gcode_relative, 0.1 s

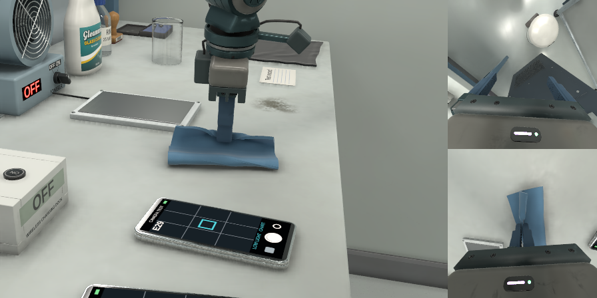R 361 -669 37, -8 -10 -99, 60 79 -13, 4. L 724 239 96, 0 0 -100, 0 100 0, 110. Camera 771 -126 314, -55 -73 -41, -81 58 7

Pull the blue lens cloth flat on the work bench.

T1 G91 G1 X0.0 Y0.0 Z0.0 A0.0 B0.0 C0.0 S0.1
